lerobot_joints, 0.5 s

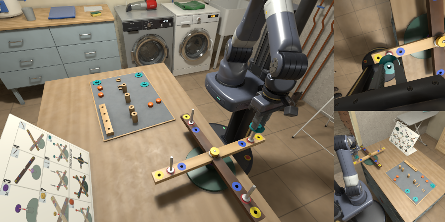R joints -65 30 88 0 63 -28, 244 400 175, 0 0 -100, 100 5 0, 23. Torso joints 533. Base. Camera 704 704 636, -27 -69 -67, -94 35 2
{"j1.pos": -65.1, "j2.pos": 29.7, "j3.pos": 87.5, "j4.pos": 0.3, "j5.pos": 62.8, "j6.pos": -27.8, "grip.pos": 21, "t1.pos": 533.0, "forward.pos": 0.0, "left.pos": 0.0, "turn_left.pos": 0.0}

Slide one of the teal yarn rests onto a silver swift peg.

{"j1.pos": -65.0, "j2.pos": 33.0, "j3.pos": 89.9, "j4.pos": 0.3, "j5.pos": 57.1, "j6.pos": -27.9, "grip.pos": 0, "t1.pos": 533.0, "forward.pos": 0.0, "left.pos": -0.1, "turn_left.pos": 0.0}
